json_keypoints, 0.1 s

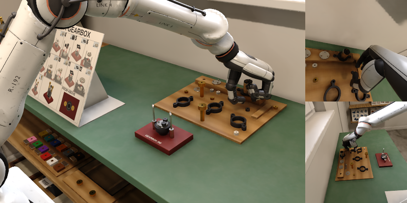R 788 -167 35, 0 0 -100, 82 -57 0, 6, tips 24 47 155, 25 87 156, 9 62 105, -14 57 93, -30 56 85. Base. Camera -20 -633 566, 58 65 -49, 71 -70 -8
{"arm": {"points": [788.7, -167.0, 154.8, 777.5, -159.5, 34.8, 799.1, -174.6, 34.8], "thumb": [24.3, 46.5, 154.5], "index": [25.4, 86.8, 156.3], "middle": [8.7, 61.7, 105.4], "ring": [-13.8, 56.9, 93.4], "little": [-30.5, 55.8, 84.9]}, "base": [0.0, 0.0, 0.000]}

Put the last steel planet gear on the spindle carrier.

{"arm": {"points": [789.4, -166.9, 137.7, 778.4, -159.4, 17.7, 800.3, -174.7, 17.7], "thumb": [24.4, 46.3, 154.2], "index": [25.3, 86.4, 156.1], "middle": [8.3, 62.2, 105.2], "ring": [-13.8, 57.0, 92.9], "little": [-30.2, 55.7, 85.0]}}
